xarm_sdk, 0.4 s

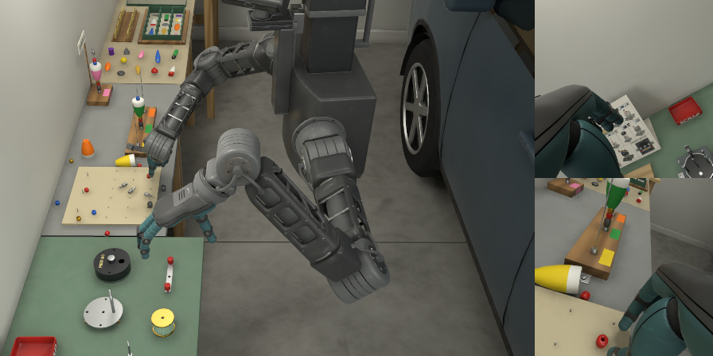R 454 -284 46, 23 -7 -97, -28 -96 0, 11, tips 15 29 124, 15 65 125, 7 43 74, -10 40 66. L 382 529 552, 0 0 -100, -100 0 0, 96, tips 15 12 123, 21 -106 124, 4 -106 125, -13 -107 122. Base. Camera 375 1339 1389, -14 -75 -65, -99 15 4
right.set_servo_cartesian([453.6, -284.3, 46.4, 179.9, -13.6, -16.4])
right.set_gripper_position(94)
right.move_thumb(15.3, 28.7, 123.9)
right.move_index(15.1, 65.4, 125.3)
right.move_middle(6.6, 43.2, 73.8)
right.move_ring(-9.9, 40.5, 65.7)
left.set_servo_cartesian([382.1, 529.0, 551.6, 180.0, 0.0, -90.0])
left.set_gripper_position(850)
left.move_thumb(15.0, 12.0, 123.1)
left.move_index(21.1, -105.6, 124.2)
left.move_middle(4.0, -106.2, 125.3)
left.move_ring(-12.6, -106.9, 121.5)
base.move(0.0, 0.0, 0.0)

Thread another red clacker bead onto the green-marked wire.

right.set_servo_cartesian([468.5, -289.8, 26.4, 179.8, -13.9, -16.4])
right.set_gripper_position(90)
right.move_thumb(15.2, 29.3, 123.9)
right.move_index(15.0, 65.1, 125.2)
right.move_middle(5.8, 43.4, 73.2)
right.move_ring(-9.9, 40.5, 65.8)
left.set_servo_cartesian([381.9, 528.9, 551.4, 180.0, 0.0, -90.1])
